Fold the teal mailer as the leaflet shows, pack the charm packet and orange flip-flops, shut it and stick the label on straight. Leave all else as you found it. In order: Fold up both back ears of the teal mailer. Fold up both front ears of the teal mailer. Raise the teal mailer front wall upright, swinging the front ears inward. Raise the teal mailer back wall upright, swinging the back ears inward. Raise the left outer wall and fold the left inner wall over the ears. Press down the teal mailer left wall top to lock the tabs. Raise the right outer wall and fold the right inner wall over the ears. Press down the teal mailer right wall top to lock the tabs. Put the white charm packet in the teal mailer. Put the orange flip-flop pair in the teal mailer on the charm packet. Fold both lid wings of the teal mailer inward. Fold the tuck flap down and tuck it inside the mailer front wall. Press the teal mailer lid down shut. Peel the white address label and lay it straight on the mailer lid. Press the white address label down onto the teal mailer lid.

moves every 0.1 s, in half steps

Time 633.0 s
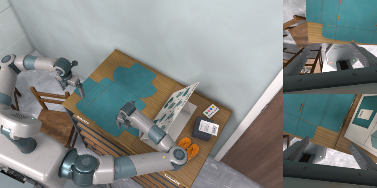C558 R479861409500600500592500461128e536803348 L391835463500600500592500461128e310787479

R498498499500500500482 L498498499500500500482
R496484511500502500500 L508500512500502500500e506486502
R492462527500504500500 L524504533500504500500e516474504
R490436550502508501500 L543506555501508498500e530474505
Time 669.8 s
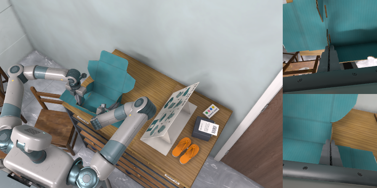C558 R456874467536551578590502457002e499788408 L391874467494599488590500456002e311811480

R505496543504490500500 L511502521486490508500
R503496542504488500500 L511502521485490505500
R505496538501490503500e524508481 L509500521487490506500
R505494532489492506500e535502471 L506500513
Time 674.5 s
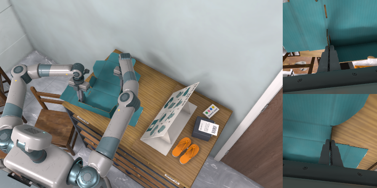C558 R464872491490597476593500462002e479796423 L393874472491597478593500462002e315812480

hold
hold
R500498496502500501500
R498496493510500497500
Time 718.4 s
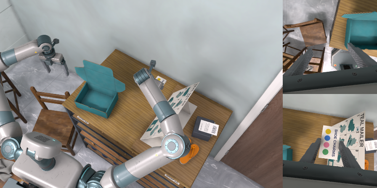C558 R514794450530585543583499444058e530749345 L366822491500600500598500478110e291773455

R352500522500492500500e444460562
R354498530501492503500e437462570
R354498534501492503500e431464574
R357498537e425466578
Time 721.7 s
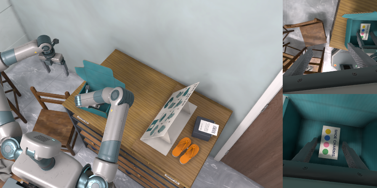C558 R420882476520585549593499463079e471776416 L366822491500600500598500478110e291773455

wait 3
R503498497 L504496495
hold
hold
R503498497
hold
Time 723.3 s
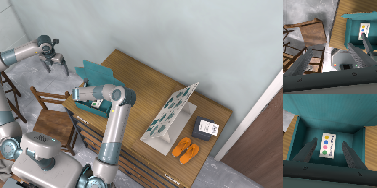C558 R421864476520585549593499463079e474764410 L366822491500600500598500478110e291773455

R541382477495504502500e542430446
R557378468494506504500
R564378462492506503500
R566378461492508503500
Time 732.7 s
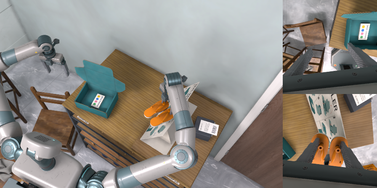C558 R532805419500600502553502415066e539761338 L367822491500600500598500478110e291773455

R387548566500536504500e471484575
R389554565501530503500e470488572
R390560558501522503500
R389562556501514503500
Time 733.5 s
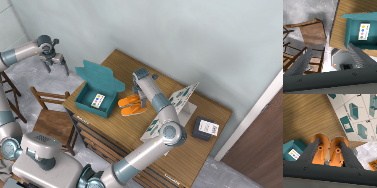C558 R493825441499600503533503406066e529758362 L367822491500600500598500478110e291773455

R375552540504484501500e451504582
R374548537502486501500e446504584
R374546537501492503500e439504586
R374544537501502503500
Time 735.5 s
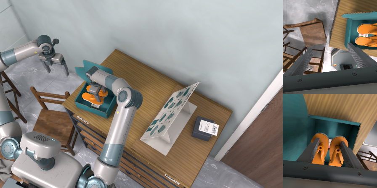C558 R431861470503600505463505407066e482763407 L366822491500600500598500478110e291773455

R501590498e495546524
R500572496502500501500
R500548496
R500528496
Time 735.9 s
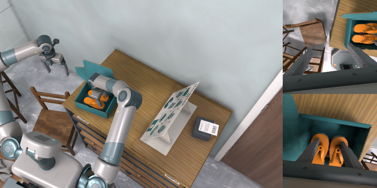C558 R431874470502600505463506407066e481769410 L366822491500600500598500478110e291773455

hold
R503504499500500500523
hold
hold
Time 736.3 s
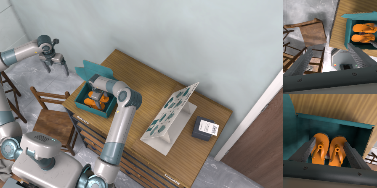C558 R431876470502600505463506407089e481770411 L366822491500600500598500478110e291773455

hold
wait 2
R501476496 L513498499500506500500
R501450496 L527496502500512500500
R501412496 L539496504500518500500
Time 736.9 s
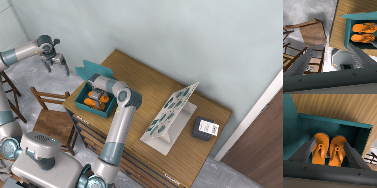C558 R431873470502600505463506407089e481768410 L368822491500600500597500476110e293773455

R501388496500496500500 L545496505500522500500e546488515
R510384491500472500500 L549496506500524500500e547490516
R517394485498444499500 L550496509502524501500
R525408480498422499500 L552496509502524501500
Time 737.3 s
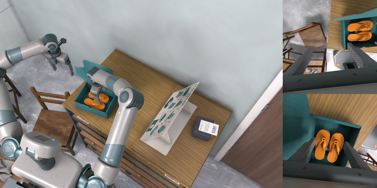C558 R432856470502600506475506403089e484761405 L375822493500600500593500464110e299771457

R528414478497412497500 L553498512502526501500
R529414479497410497500e537490476 L553498514500526500500
R529414481497410497500e532492478 L550496515501526498500
R527418485496410499500e529496481 L549498517501526498500
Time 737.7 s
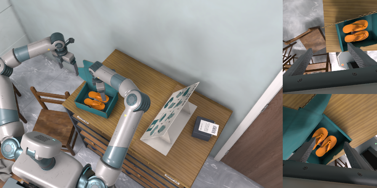C558 R436842467501600505524505403089e491759400 L384822495500600500587500450110e308771460

R530424490496410499500e527504487 L549498517501526498500
R532432501496410499500e519510495 L550498519500524500500
R537440514497410497521 L548498521502524501500
R539450528497410497500 L548500521502524501500
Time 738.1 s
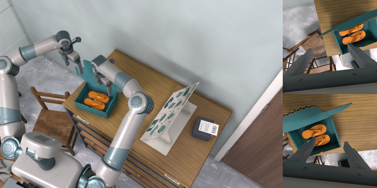C558 R441830467499600503569503428089e495759398 L392822499500600500579500439110e316771462

R543460540499410497500 L544500519502524501500
R542468553498410499500 L542500518500522500500
R545476562498410499500 L538498517500520500500
R546478569497410497500e456536541 L537500516501520498500
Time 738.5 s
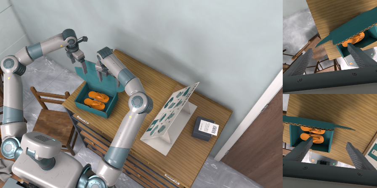C558 R448824475499600501596502471110e494764402 L399822502500600500570500429110e324771464

R545482567499414497500e450528541 L531500514501518498500
R531486546499438497500e459520529 L521498508
R517492522501466498500
L505496498502502501500
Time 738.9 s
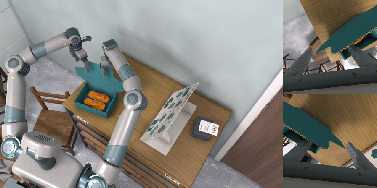C558 R454822484499600499600501509110e488768407 L403822505501600499564499423110e329772465

L501498496
hold
hold
hold
hold
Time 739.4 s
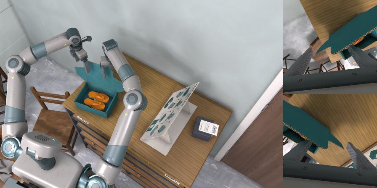C558 R454822484500600500599500510110e488767407 L403822505500600500564500423110e329772465

L499498497
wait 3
R501498498e487490501
Re482478495
Re476468495
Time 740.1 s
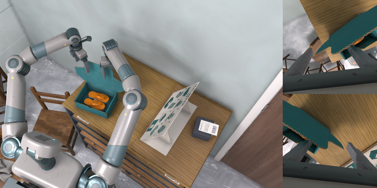C558 R454822484500600500599500510110e487765406 L403823505500600500564500423110e329772465

Re478474496
hold
hold
hold
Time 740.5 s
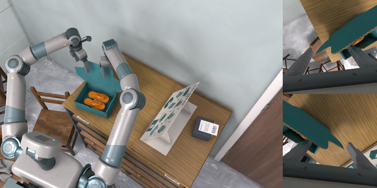C558 R454822484500600500599500510110e485761405 L402822505500600500564500423110e329772465

hold
hold
R500528494 L501526498
R501556492 L500552500
R503576493500498500500 L500574500
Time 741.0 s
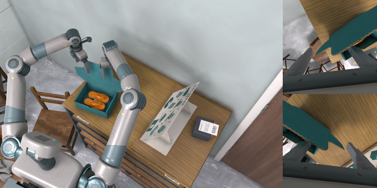C558 R454826484500600500599500510110e486763405 L402826505500600500564500423110e328774465

R501574496500502500500 L503574499500496500500
R496550499500514500500e503520510 L507550494500484500500e502520507
R488526498500530500500e491508507 L511526489500470500500
R488506498502542501500e485496505 L509506488500458500500
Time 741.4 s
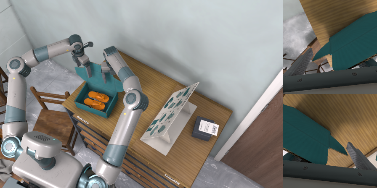C558 R454836484500600500600500504110e488766406 L403836505500600500569500428110e327778467

R493500495502548501500 L505500491500452500500
R497498490500548500500 L500498489500452500500
R498500484500546500494 L495498485500454500494
R497498475500546500500 L491498479500454500500
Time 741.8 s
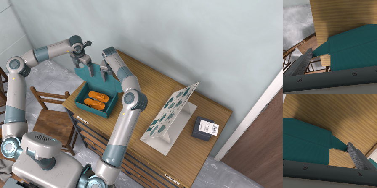C558 R452836484500600500597500477109e487764405 L403836503500600500586500449105e327777466

R496498471500544500479 L486498475500456500483
R494500466500534500500 L484500470500464500500
R488502465500522500476 L486502465500478500476
R486504465 L488504465
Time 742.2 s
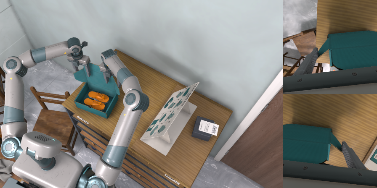C558 R451836479500600500591500458064e490761402 L401836499500600500595500467064e323776465

R484506468500504500468 L491504467500496500468
R488508476 L496506473
R487508484 L504508478
R490506492 L506506485
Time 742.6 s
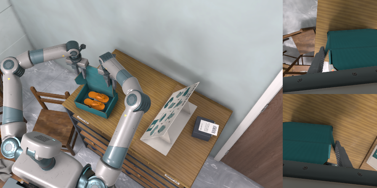C558 R449837475501600501590500457033e491760401 L400837495500600501595500469032e320776465

hold
hold
R496504499497500501467 L503504497499500502468
Le511496500
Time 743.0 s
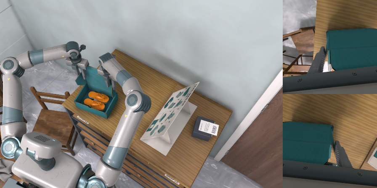C558 R449837474500600501590500456016e491760401 L400838494500600501595500470015e320776465

hold
hold
R501504498501500498500e492498503 L504504495502502501500
R508504497514498492500 L512502492515500495500
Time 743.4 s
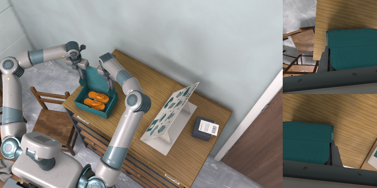C558 R449837474500600501590500456002e491760401 L400837494501600500595500470002e320775465

R518504492528496487500 L521502484530498490500
R528508489541496482500 L529508481542496484500
R535512488548496480500 L535512477550496483500
R535518488548496480500 L535518477550498483500
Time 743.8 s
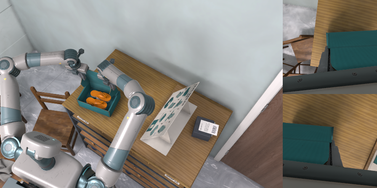C558 R452839473507598519591502458002e496753393 L403839493508598519596498472002e315774463

R533524491548494480500e511456455 L533524481550498483500
R534532494548494480500e510472468 L536532484550496483500
R534536494548496480500e522498483 L535538486550496483500
R524542488548498480500e523520500 L524544481550498483500
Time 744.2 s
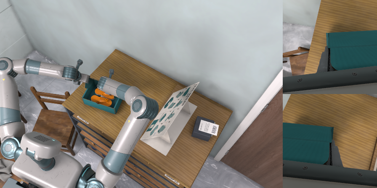C558 R457843472515589542592503461002e500747386 L407843490515589542596497473002e313775463

R510548480550500483500 L511550476549500484500
R498552478550500483500 L499552474549500484500
R492552477550500483500 L495552474549500484500
R490552481547500484500e506600569 L495552479547498484500
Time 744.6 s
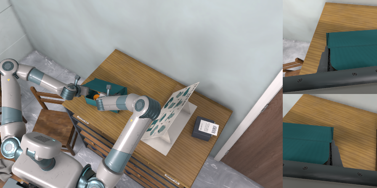C558 R459852469524569568593504463002e501754390 L409852487524569568596495472002e316782466

R491550484544500487500e507616571 L498548482544498485500
R494536489531500491500 L501532487532498489500
R496518494517500496500
R495506496
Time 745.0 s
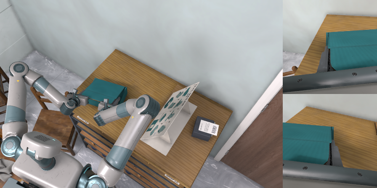C558 R458859467528551581593506464002e502769400 L408859485529551581595493471002e322793470

hold
L503498497
hold
R499492502490500503500 L506490502492500505500
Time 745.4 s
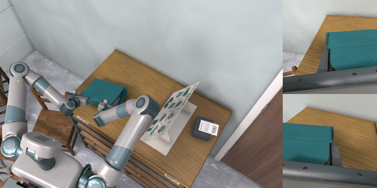C558 R458859467528551582593506464002e502769400 L408859484529551581595493471002e322793470

R502478505476500508500 L506476507479500511500
R505464510462500511500 L506462511464500516500
R505458515456500515500 L509454516457500518500
R504456517458500516520 L510452519458498516520
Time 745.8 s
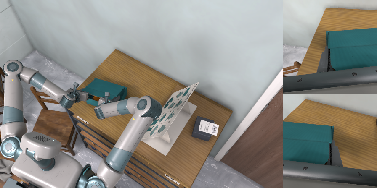C558 R458855468525565572593504464002e504760393 L409855486525566571596495471002e317784467

R504458519462502515500 L510454519463498514500e491440479
R501454509472502513500 L503448503470498510500
R494446487482500508500e493456467 L492432476
R488434465492500503500 L468422460489502500500
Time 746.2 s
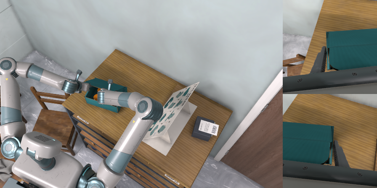C558 R459848470520579558592504462022e504752386 L409847487520579558596496473022e315775464

R481424448 L437422463491508495500
R479420443 L412440490487512489500
R479420443 L401464524482518485500
R481422443e495450447 L419484561477520482500
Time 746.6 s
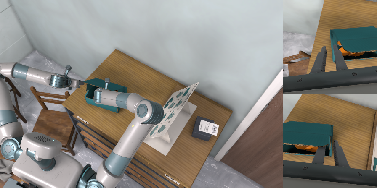C558 R456835462520580557593504462022e503743378 L398836484527582551594490468022e295774457

R481422443e494450444 L454492592477522482500
R478422446e488452448 L497494608477522482500
R470422454e480456456 L526494615479520481500
R458430475496498500518e467464481 L555498607479520481540
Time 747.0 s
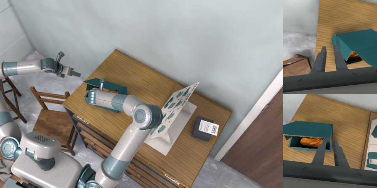C558 R452823453520580557592504462022e502735369 L393836500540585535588475459022e284783455

R438446504494496500500e451474511 L579508590479522481540
R425462529489496500500e438486538 L602518565479522481540
R421474543489496500500 L619528537479522481540
R420478546489496500500 L629534515479520481531
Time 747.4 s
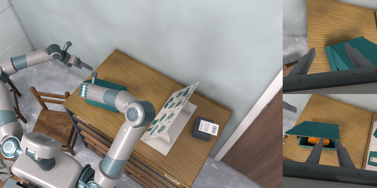C558 R441815456519582553593502464040e492731372 L407838513553583518579461453103e297788462

R423478545492496499500 L635536500481520482500e611548547
R428478543494496500500 L632544491481520482500e605552538
R433482541494496500500 L625554482479520481500
R448486529496496500500 L613568473479520481500
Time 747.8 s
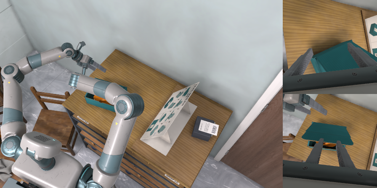C558 R429812464518585550594500466040e482732381 L429845513562579502568447450110e314796469

R469490518 L602578464479520481500
L587578463483518483500
L575570462484516485500
R501498496 L555552470489512489500
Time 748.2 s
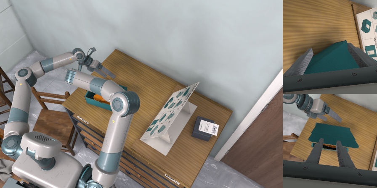C558 R425811467518586549594500467040e478733383 L444858508568572486557436449110e326809472

hold
L512512490
hold
hold
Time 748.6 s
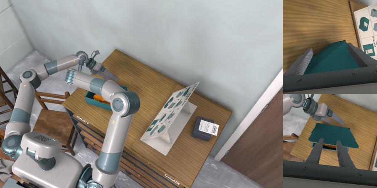C558 R424811467518585549594500467040e478733383 L448862506570569482554433450110e329814472

hold
hold
hold
R501520496510502497500 L497498490
R499540497517502494500e480492503 L495496485501502498500
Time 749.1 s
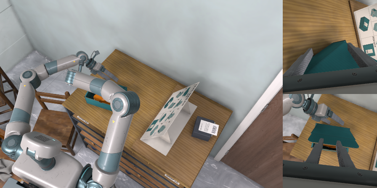C558 R425813467518584551594500466040e478732383 L448862506570569482554433450110e329814472

R501548498517502494500 L495496479503504499500
R500538500 L494496476
R502530501 L494498476503504499500
R501528496 L495498479503504499500
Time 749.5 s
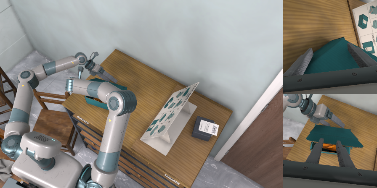C558 R424819467521580556594500466040e475732384 L447862502570569481552433448110e326814472

R499534487497500503500 L498498484
R494540476495500502500
R491560467499500502500 L500498494503502499500
R491576467505500498500 L500498494503504499500
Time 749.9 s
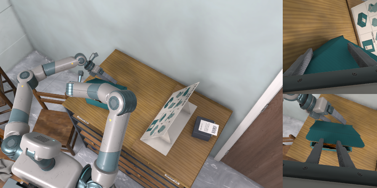C558 R423825463520581555594500466040e475733386 L446862501570569481551433445111e325814472

R491590469513500494500e461514530 L498498493504506500500
R494592476517500494500e451518537 L497498490506506500500
R498590484520500493500 L498498489507506498500
R500584489523500492500 L498498489507506498500
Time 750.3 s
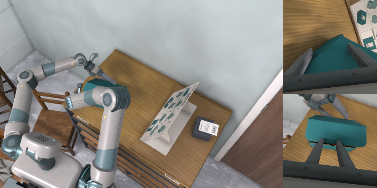C558 R422840459523575562594500466040e468735390 L446862501570569481548435441110e324814472

R502578494525500490500 L499498491507508498500
R503572499528500489500 L499500491507508498500
R504564506528500489500 L499500491507506498500
R506556513528500489500e457572563 L499500491506504500500
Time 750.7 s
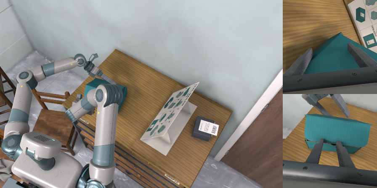C558 R422852460526563573594500466040e459743400 L446862500570569481544437436110e324815471

R510544523520500493500e491574557 L500502494e502498501
R513536533e517566545 L502504494e504498500
R516528536e540562537 L501510496500500500500e504504500
R514526535e546562531 L502516494e504512500
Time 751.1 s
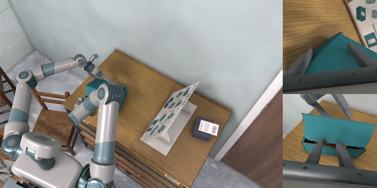C558 R423857464528558577594500466040e459753408 L446863499570569482544438435110e323814471

R510520523e538550523 L500524496e504516500
R506514511 L500528496
R503506503 L500530494
R501504498 L500526494
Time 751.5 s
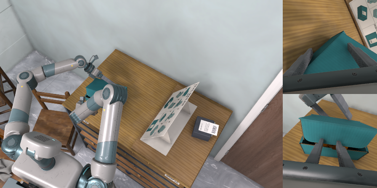C558 R424860467528558577594500466040e463759410 L446866500570569482544438435110e323816471

L501522492
hold
hold
hold
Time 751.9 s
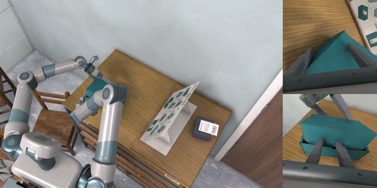C558 R424861467528558577594500466040e463760411 L446867500570569481543438435111e324817471

hold
R501496492 L501516492
R500494483 L501522492
R497492473 L501528492
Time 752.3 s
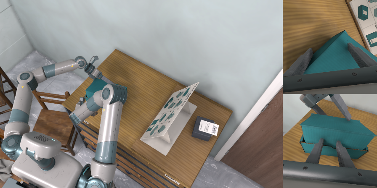C558 R424860466528557577594500466040e463760411 L446868500571568481543437435111e324818471

R494490472 L501528492
R494486476500498500500 L501526492
R497478486 L501522492
R507462498490500503500 L500518494501498503500
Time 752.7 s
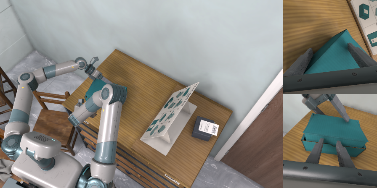C558 R423858462527557577594500467040e463758410 L446870500571568481543437435111e324819471

R516450508480500507500 L500516494
R529460530470500510500
R538486547466500515500
R536526546465500514500
